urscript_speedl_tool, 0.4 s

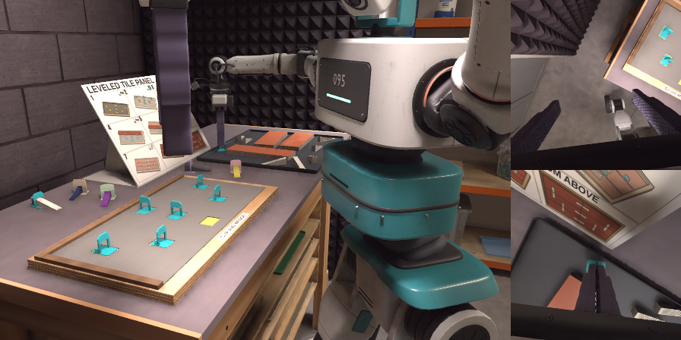R -122 339 1385, 0 100 0, -4 0 100, 3. L -85 84 410, 0 100 0, -24 0 97, 128. Base. Camera 1277, 0 31 95, 100 1 0

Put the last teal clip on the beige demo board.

speedl(in_tool([0.000, 0.000, -0.050, 0.00, 0.00, 0.00]), a=5) # right
rq_move(255) # right
speedl(in_tool([0.000, 0.000, 0.000, 0.00, 0.00, 0.00]), a=5) # left
rq_move(0) # left
set_base([0.000, 0.000, 0.000])
